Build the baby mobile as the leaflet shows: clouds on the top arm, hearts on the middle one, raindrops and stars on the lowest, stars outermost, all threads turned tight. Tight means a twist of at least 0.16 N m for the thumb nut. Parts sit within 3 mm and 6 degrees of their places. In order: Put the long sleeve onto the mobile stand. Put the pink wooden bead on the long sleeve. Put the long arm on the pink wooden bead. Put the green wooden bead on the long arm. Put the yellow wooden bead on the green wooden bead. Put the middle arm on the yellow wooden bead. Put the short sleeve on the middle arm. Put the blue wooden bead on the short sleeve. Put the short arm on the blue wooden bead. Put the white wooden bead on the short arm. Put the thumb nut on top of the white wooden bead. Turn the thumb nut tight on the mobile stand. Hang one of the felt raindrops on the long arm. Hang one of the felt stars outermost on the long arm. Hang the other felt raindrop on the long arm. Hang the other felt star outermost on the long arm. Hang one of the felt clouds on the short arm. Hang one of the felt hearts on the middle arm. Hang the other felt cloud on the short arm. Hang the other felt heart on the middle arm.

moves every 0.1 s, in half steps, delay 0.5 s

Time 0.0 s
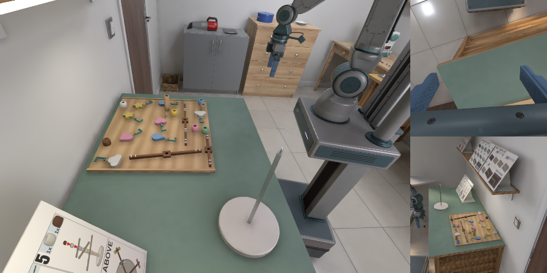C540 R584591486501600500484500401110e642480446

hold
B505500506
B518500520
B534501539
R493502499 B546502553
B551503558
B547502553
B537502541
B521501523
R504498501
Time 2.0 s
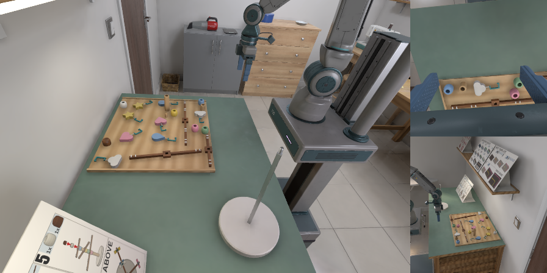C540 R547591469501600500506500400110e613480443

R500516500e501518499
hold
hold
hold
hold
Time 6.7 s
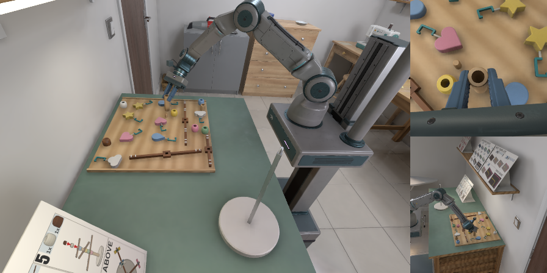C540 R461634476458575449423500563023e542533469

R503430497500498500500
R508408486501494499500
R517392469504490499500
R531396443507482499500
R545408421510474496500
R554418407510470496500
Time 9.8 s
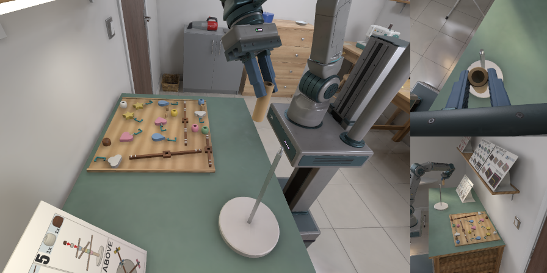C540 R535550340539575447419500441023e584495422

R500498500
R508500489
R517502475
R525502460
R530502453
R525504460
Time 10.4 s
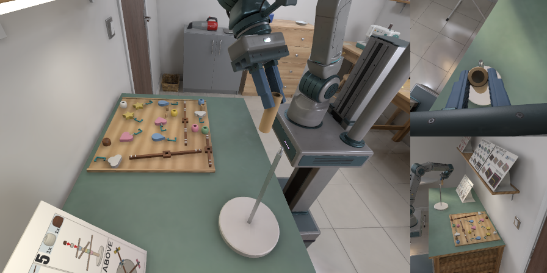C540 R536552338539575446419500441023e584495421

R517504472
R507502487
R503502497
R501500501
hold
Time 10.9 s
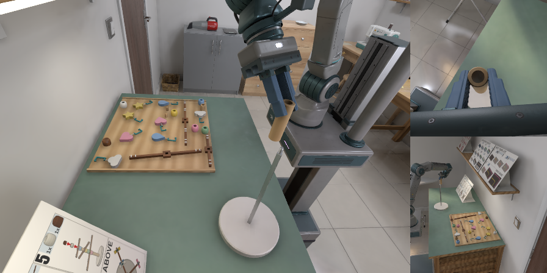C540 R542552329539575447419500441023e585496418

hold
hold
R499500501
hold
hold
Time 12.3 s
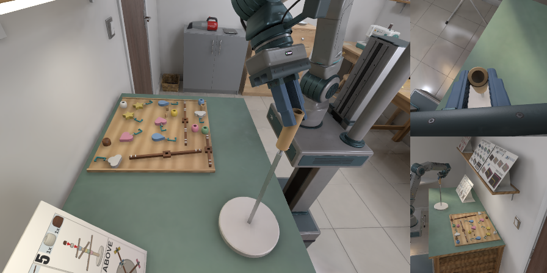C540 R543554326539575446419500441023e585496417

R500510500
R500508500
R500500500
hold
hold
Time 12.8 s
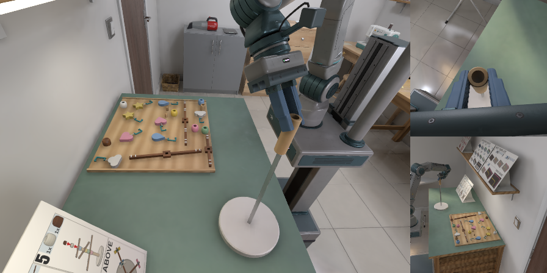C540 R543557326539575446419500441023e585496416

hold
hold
hold
hold
R499498501
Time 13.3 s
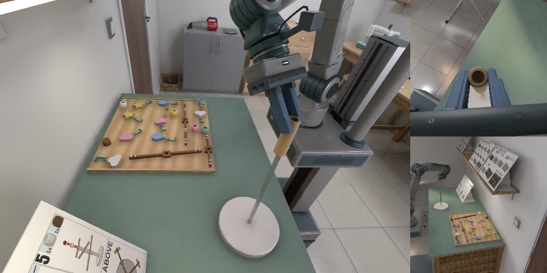C540 R543558326539575446419500441023e585496416

hold
hold
hold
R500500500
R500504500
R500506500
R500500500
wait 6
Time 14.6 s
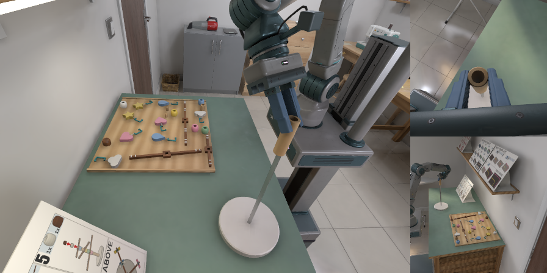C540 R543558327539575446419500441023e585496416

hold
R503498500
hold
R501498499
R500502500
R500504500
R500506500
R500506500
R500504500
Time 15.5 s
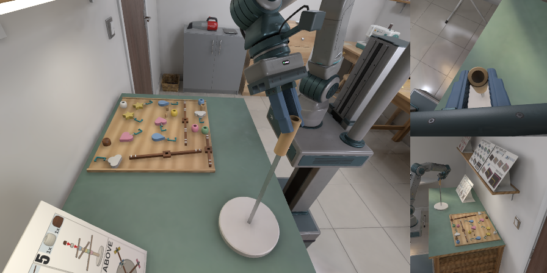C540 R544557326539575446419500441023e585496416

hold
hold
R500516500
R500536500
R500564500
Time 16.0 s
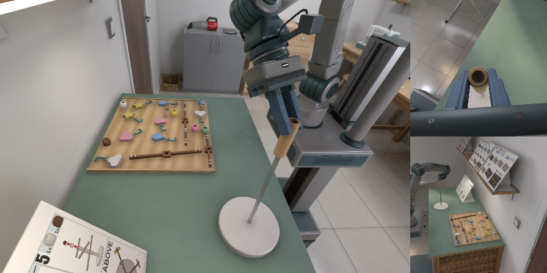C540 R544559326539575446419500441023e585496416

R497584500
R497596500
R500598500
R500600500499502501500
R499600501
R497598500
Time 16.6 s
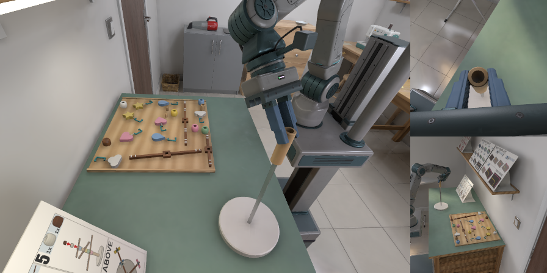C540 R544566326539575446419500441023e583497415

R499598499
R497598500
R499598499
R497598500
R497594500
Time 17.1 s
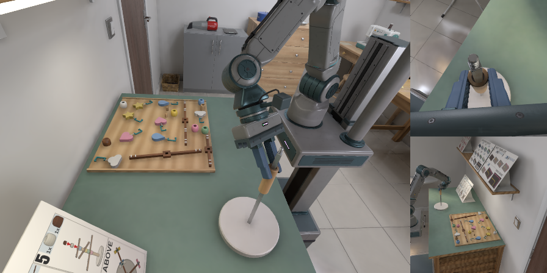C540 R544595326539575446419499442023e573504410

R497574500
R497548500
R497524500
R497508500500500500513
hold
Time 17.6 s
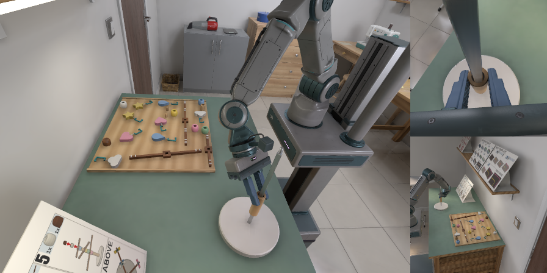C540 R544621326539574446419500441024e561515404

hold
hold
hold
hold
hold
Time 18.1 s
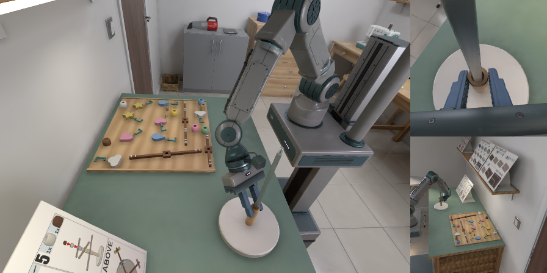C540 R543630326539574446419500442036e557519403

hold
R501498499
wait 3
R496486507
R489470520
R477456540501496501500
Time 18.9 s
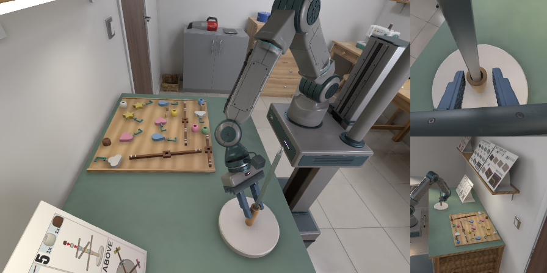C540 R544630326539574446419500442036e557519403

R469454557503492503500
R458472582504482504500
R449494605506472506503
R442508620507466507500
R443510627506464506500
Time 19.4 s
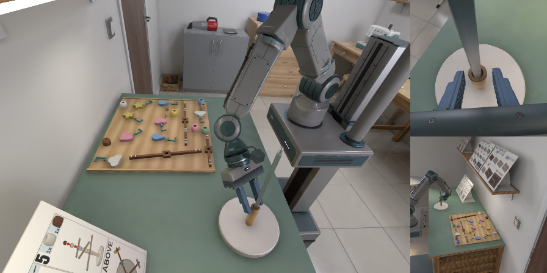C540 R541624330539575446419499441036e560516406

R443510630504464504500
R442510629504462504500
R442508629506462503500
R442508629506462500500
R440508630503462497500
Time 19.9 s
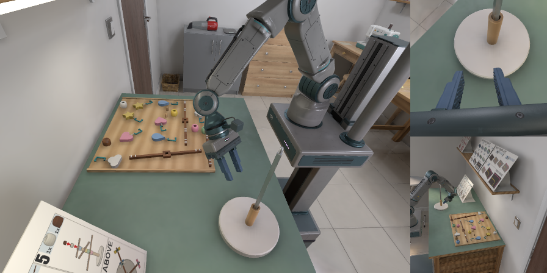C540 R528622358546579460436498423039e556515415

R442508629501462496503
R442508629501462496500
R442508629501462496500
R442510629500464492500
R445514623500466492500
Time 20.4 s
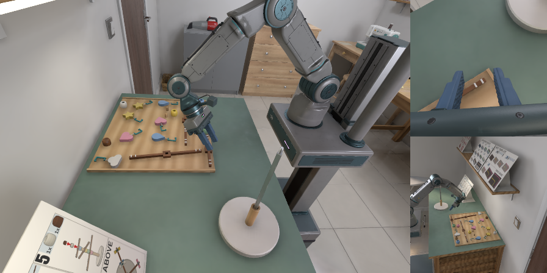C540 R513624393556581480466500406039e547522424

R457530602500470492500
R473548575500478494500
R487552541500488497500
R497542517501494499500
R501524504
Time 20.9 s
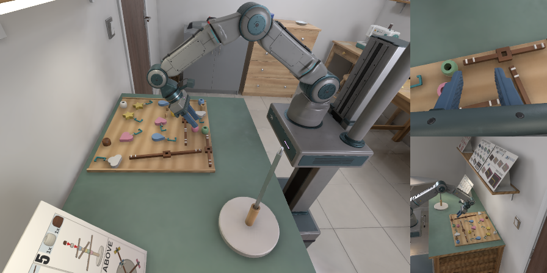C540 R497626427564577499499500400042e536535434

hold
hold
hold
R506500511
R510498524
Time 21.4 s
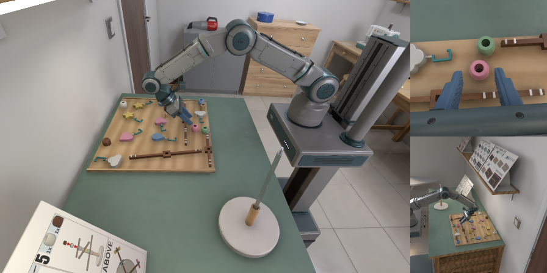C540 R494637438566575507510500401042e530546437

R511498531
R510498527
R506500517
hold
hold
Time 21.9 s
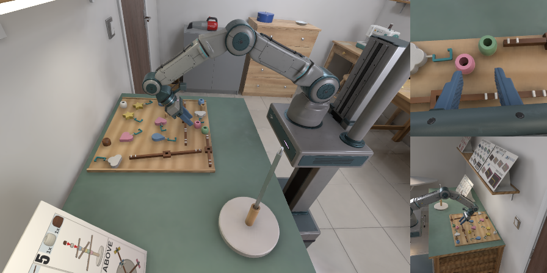C540 R495637440566575507510500401042e531545438

hold
R507510501
R516522504
R525536506
R528542506
R524536504
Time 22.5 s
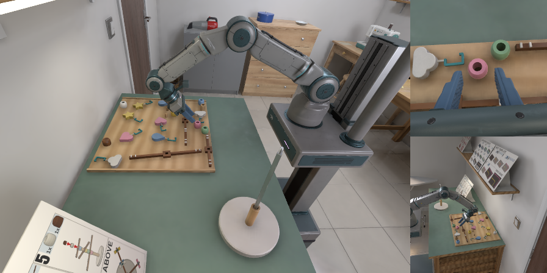C540 R497637444566575507510500401042e531543440

R514524503
R507512501
hold
hold
R500500500500500500460
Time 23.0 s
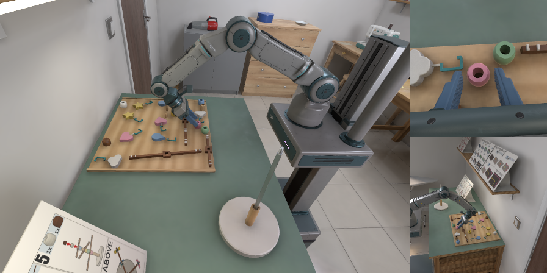C540 R502644445566575507510500401042e531544440

R500500500500500500460
R500500500500500500463
hold
hold
hold
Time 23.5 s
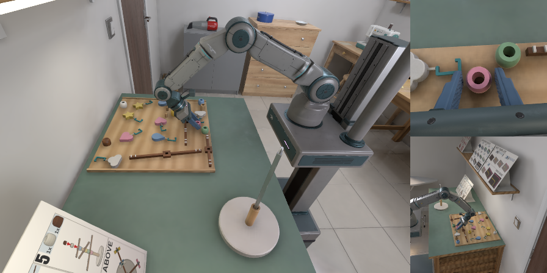C540 R503647445566575507510500401042e531544440

R500484500
R500464497
R504436487499502501500
R510414473499504501500
R521408445500508500500
R530414419500510500500
R534424401500512500500
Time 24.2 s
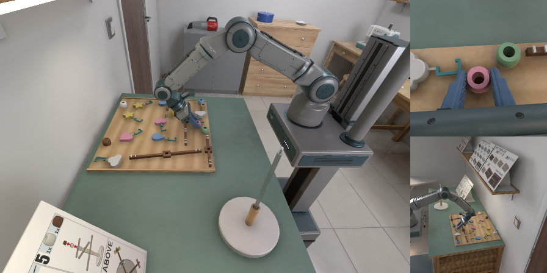C540 R503646445566575507510500401031e531543440

R537428395499514501500
R538430394499516501500
R538430394500516500500
R538430394499516499500
R537432393499514499500
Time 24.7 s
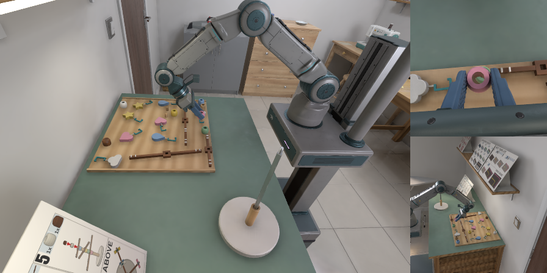C540 R507625434565576503505500400031e540528436

R538432394500514500500
R538430394500514500500
R538430394497516500500
R537432395497516500500
R537430395499514499500
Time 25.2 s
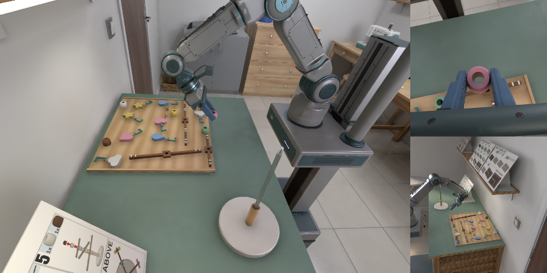C540 R517606406564577495491500400031e552515427

R538430394499514499500
R538432394499516499500
R537430395497516497500
R535430394497514497500
R537438395497514497500
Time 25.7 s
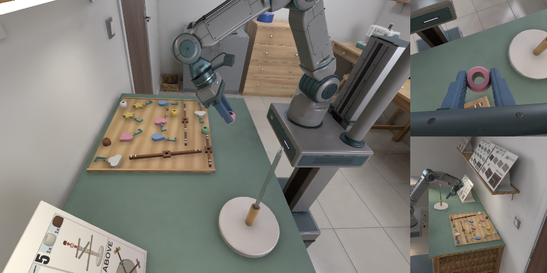C540 R528586374562577485477500403031e565506419

R537462398500512497500
R534486407499508499500
R524506431499504499500
R514514460
R507508484
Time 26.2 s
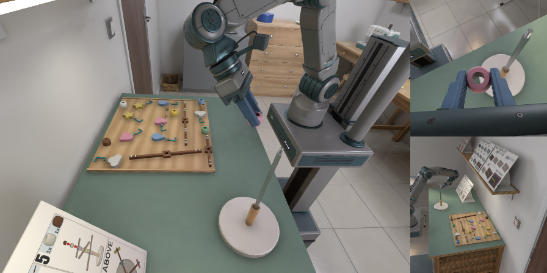C540 R537567346561576476464500407031e570505411

R501502496
hold
hold
hold
hold
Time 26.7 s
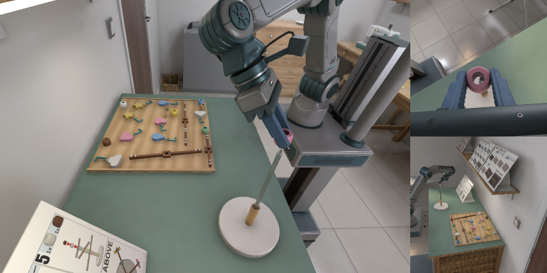C540 R544566327561575473459500409031e570508405

R499502501
hold
hold
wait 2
R503504500
R506508500500500503500
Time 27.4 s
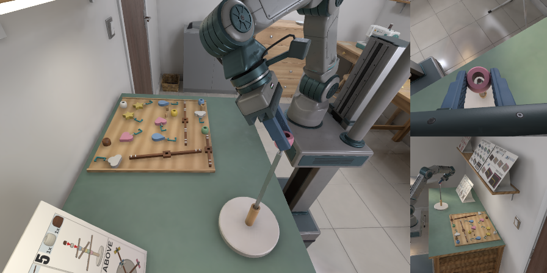C540 R543566327561575473459500409031e570508405

R506510500
R503510500
R500510500
R500510500
R500510500
R499512501
R499512501
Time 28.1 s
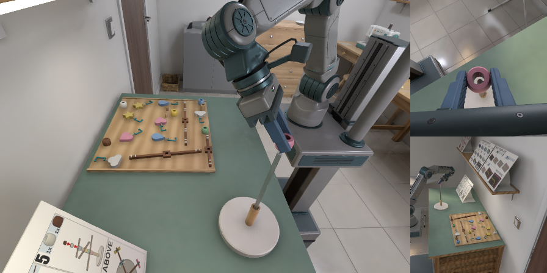C540 R544567327560576473459500409031e571508405

R500510500
R500508500
hold
hold
hold
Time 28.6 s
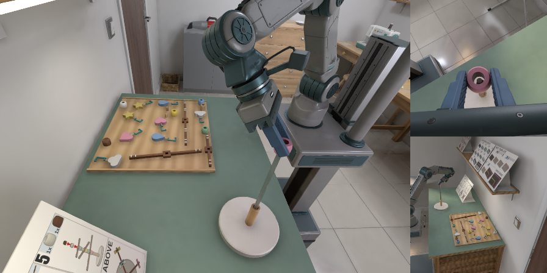C540 R544571327560576473459500409031e570508404

R501510501
R500524500
R500548500
R500566500
R500574500e490516484
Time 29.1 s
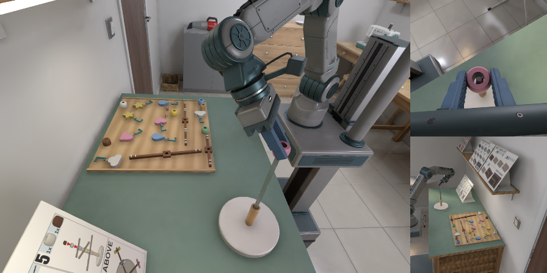C540 R544572327560576473459500409031e570508404

R500572500
R500554500
R500534500
hold
R500504500
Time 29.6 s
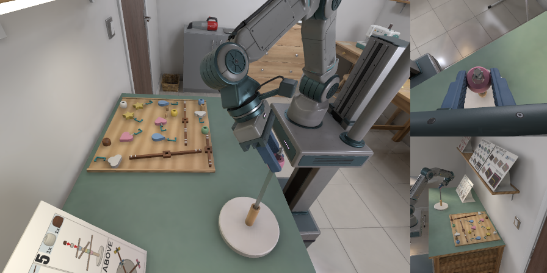C540 R544586327560575473459500409031e568511402

hold
hold
R500514500
R500534500
R500562500
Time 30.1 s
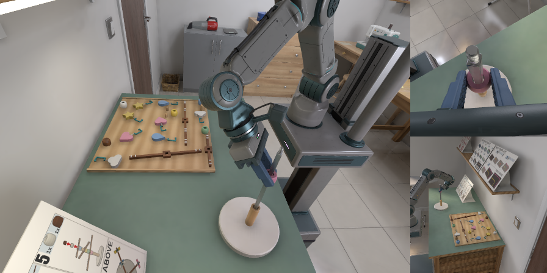C540 R544594327560576473459500409031e566513400

R500582500
R499592499
R497590500
R499572501
R499546501
R500522500
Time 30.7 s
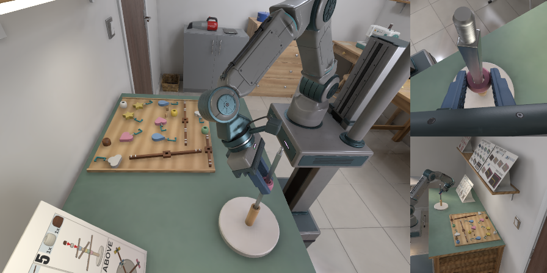C540 R544606327560575473459500409031e562518398

R500506500501500501513
hold
hold
hold
hold
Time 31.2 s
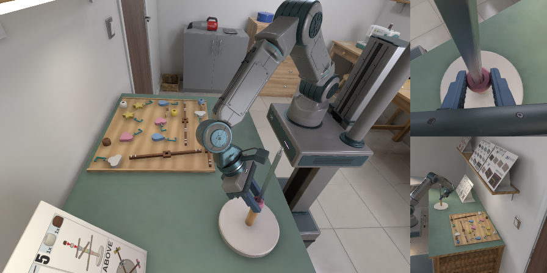C540 R544622327560575473459500409031e558524395

hold
R493486504
R482472510
R467458521499498501500
R460456537499490507500
R455474565497476517500
R453498592496460524500
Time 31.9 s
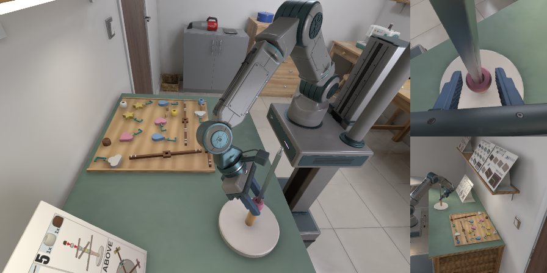C540 R544621327560576474459500409044e558524395

R449514616497448528500
R445518626499440530500
R445520629500434528500
R445520631503432523500
R443518633506432520500
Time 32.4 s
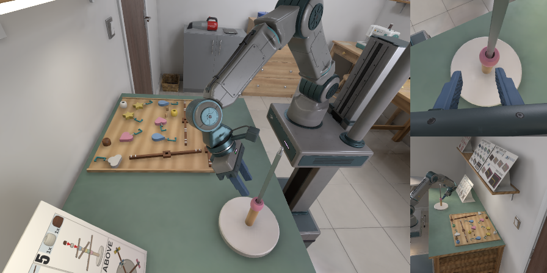C540 R533614341555582481476494403044e558519401

R440516633508432517500
R442516631511432511500
R443518630514432508497
R442516631518432504497
R443514633521432501500
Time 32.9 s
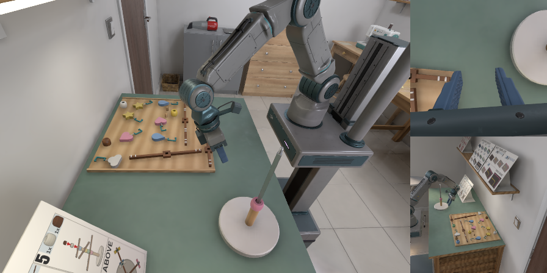C540 R519619375537592509535495407044e558515410

R443514630523432497500
R443514630524434493500
R443514630528436489500
R445518626530440487500
R453536606527450487500
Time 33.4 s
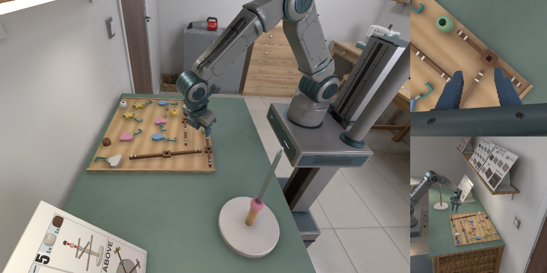C540 R504623410517591538583507445041e556514417

R465552583521464490500
R479552549513480493500
R491542523506492497500
R497524506
hold
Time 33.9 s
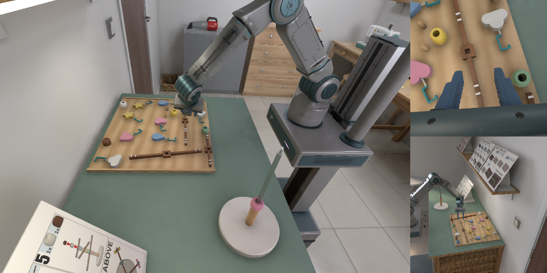C540 R490628443498579562600503499041e550518421

hold
hold
hold
hold
R501500499
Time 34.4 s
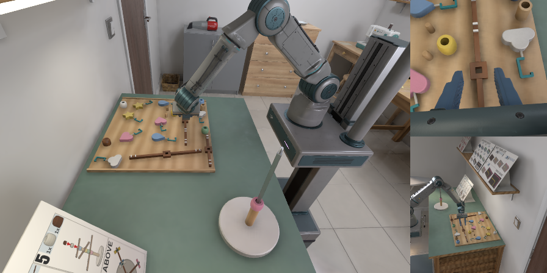C540 R487637450495575566600499508041e545524420

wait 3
R499510507
R499524516
R496538524500498500500
R497546528
R499538524
R499526516
R499510507
R500504503
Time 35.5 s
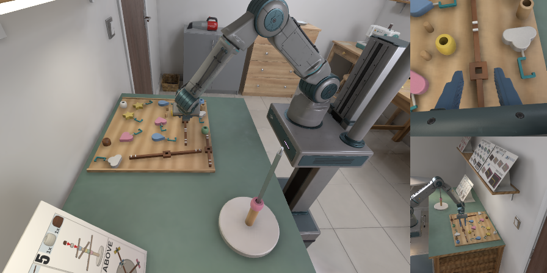C540 R487641452495575566600500508041e543527421

hold
R500500500500500500460
hold
hold
hold
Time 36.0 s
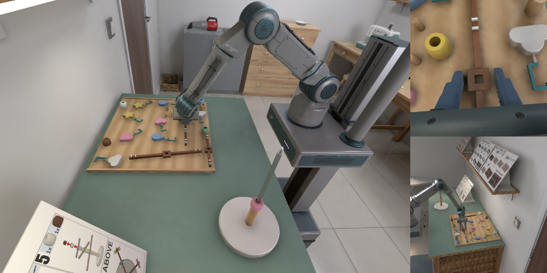C540 R487648456494575566600500509041e540531421

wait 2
R500482500
R501462499499502501500
R508432486496508504500
R517410469490516507500
R531408435482530513500
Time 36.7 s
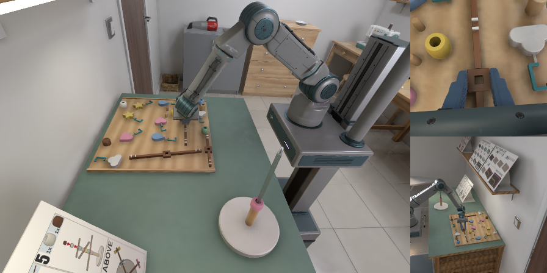C540 R487648456494575566600500509029e540531421

R544420408473544516500
R551430390470554516500
R554434384470560513500
R552436383473562510500
R552436383473564507500
